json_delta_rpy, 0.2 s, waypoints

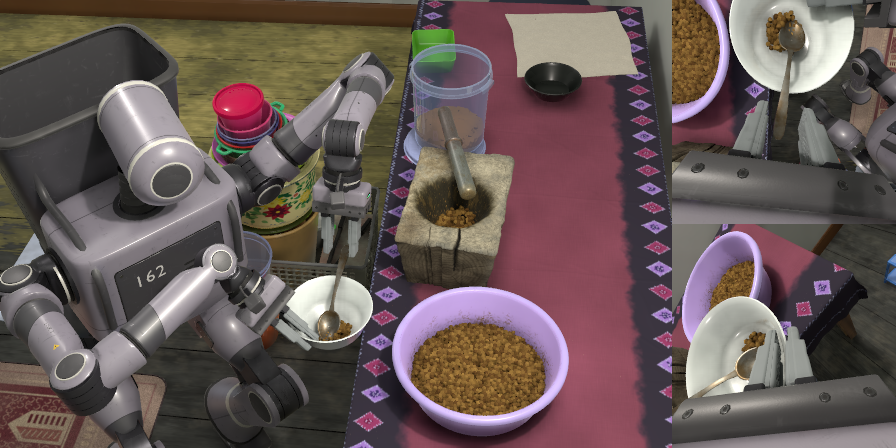R 436 100 168, 63 40 -66, 15 -90 -40, 11. L 350 242 239, 19 -23 -95, -79 -61 -1, 36. Camera 1407 -470 1492, -61 40 -68, 59 80 -5

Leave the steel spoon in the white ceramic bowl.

{"right": {"position": {"x": -0.4, "y": -0.1, "z": 1.2}, "rotation": {"roll": 0.4, "pitch": 0.0, "yaw": 0.0}, "grip": 0.00}, "left": {"position": {"x": -5.2, "y": -11.3, "z": 19.6}, "rotation": {"roll": -1.2, "pitch": -4.5, "yaw": -6.9}, "grip": 0.43}}
